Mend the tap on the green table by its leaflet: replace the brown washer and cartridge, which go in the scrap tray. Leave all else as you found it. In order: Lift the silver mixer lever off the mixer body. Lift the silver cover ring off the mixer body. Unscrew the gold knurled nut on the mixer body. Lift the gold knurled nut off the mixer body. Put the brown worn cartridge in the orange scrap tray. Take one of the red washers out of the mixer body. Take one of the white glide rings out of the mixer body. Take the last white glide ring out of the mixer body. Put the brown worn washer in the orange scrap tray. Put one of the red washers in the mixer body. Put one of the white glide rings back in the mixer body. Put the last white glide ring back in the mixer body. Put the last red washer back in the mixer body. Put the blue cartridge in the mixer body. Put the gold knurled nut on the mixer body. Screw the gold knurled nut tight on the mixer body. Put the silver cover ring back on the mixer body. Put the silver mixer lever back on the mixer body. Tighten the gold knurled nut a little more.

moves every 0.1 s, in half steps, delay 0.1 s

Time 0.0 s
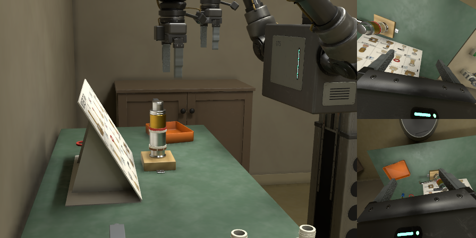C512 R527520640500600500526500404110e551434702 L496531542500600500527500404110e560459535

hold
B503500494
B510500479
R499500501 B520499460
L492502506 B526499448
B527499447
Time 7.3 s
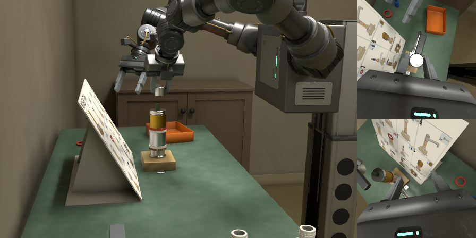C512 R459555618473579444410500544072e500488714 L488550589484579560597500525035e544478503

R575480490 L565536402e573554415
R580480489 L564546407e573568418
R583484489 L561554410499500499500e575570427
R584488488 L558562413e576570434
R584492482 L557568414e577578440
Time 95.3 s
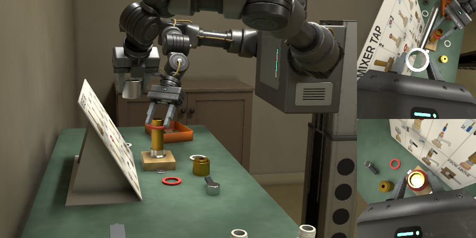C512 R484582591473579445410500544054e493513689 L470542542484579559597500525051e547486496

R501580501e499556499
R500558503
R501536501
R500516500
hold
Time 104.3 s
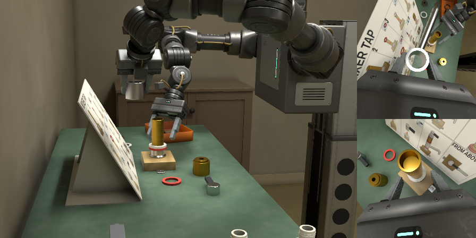C512 R488587600473578444410499544072e493514697 L472544552484579560596500526051e547489494

R482488584 L528522596503498500500
R453514593500500497500 L527524598503496500500
R433528596 L526526599503496500500
R424536598 L527526595503496500500
R421538595 L528528594e471510520
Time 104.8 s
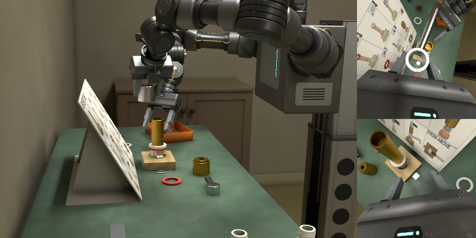C512 R477589621473579444410500544072e495516720 L478550575482578560596500529051e543494496

R421540593 L528532591503498500500e467508524
R420542590 L526538587503498500500
R420542587 L522546574503496500500
R426538581 L517550559
R441530565 L510548534
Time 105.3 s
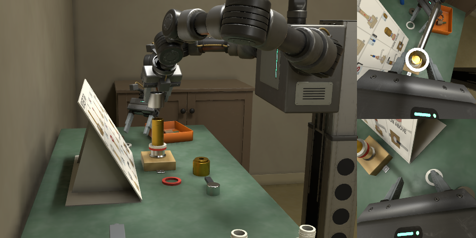C512 R459598642474579444410501543072e501523735 L483560593481577560595499532051e535497502

R458522546 L506538514501500501500
R478512524 L503522500
hold
hold
L500498500
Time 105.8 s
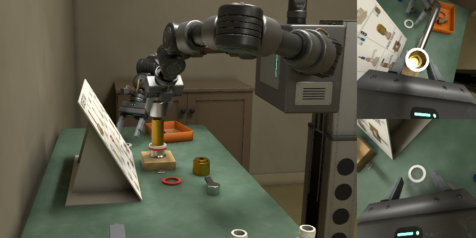C512 R453601648473579444410500544072e502525737 L484565595480577560595500532051e533500502

hold
R498504496 L500506500
R495516487 L500520500
R492528479 L500542503
R489534476e487516469 L499560501
R489530476 L500578500
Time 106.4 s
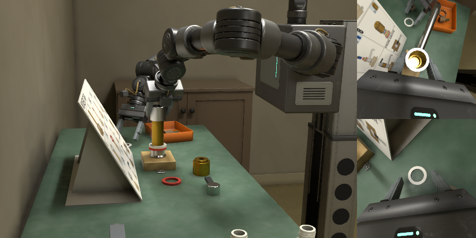C512 R452606644474579444410500544072e500528733 L484574595480577560595500532051e532505503

R492522485 L501590499e489552503
R495512490 L501586499
L501564501
L500534500
L501514501
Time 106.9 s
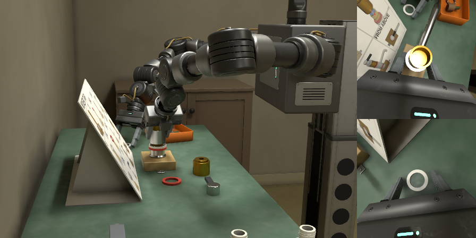C512 R451609642473579444410500544072e499529731 L484589595480577560595500531051e529515503

L501502499
hold
hold
L500500500
R500500500501500501460 L500500500500500500521
R500500500501500501460
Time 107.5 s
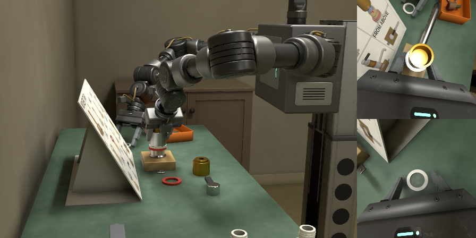C512 R451609643473579444410500544072e499529731 L484589595480577561595500532051e530515503

R501500499500500500460
R501500499500500500460
R500500500500500500490
R500500500500500500490
R500496500500500500490 L501500499
R500476500 L504492490
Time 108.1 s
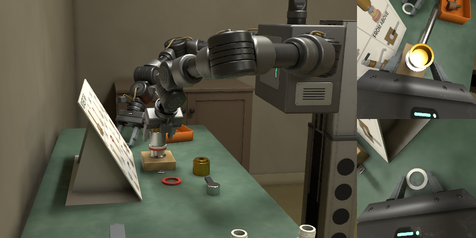C512 R451609642473579445410500544053e499529730 L484589595480577561595500532072e530515503

R501450499 L509482476
R511424485 L514468458
R523410466 L519460447
R535402448 L520456442
R541402435 L519462444
